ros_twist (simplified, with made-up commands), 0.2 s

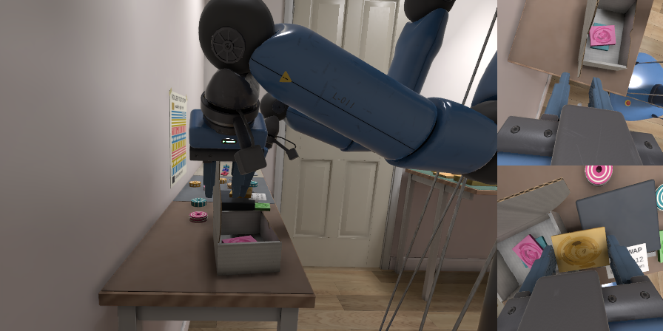R 539 -114 899, 33 0 -94, 0 -100 0, 72. L 547 167 972, 13 -53 -84, -97 -23 0, 30. Base. Camera 485 569 1077, 6 -98 -17, -100 -6 4

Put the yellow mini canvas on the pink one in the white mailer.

right_twist: {linear: {x: -0.058, y: 0.262, z: -0.031}, angular: {x: -0.01, y: -0.04, z: 0.53}}
right_gripper: {position: 0.068}
left_twist: {linear: {x: 0.005, y: 0.005, z: 0.005}, angular: {x: 0.00, y: 0.00, z: 0.00}}
left_gripper: {position: 0.030}
cmd_vel: {linear: {x: 0.000, y: 0.000}, angular: {z: 0.00}}
